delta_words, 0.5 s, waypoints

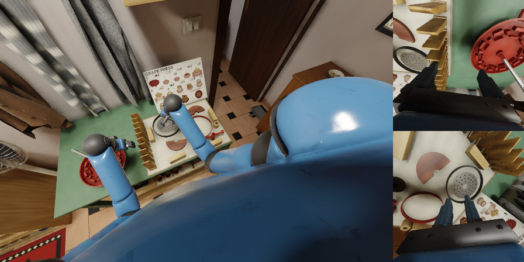R -150 625 417, -23 94 25, -91 -30 28, 30. L -374 624 248, -14 94 32, -95 -3 -32, 94. Base. Head -28 61. Camera 826, 0 87 49, 100 0 0

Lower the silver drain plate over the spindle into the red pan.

R left 1 up 1 near 1 tipaway 0 L left 1 near 1 tipaway 0 B521436452
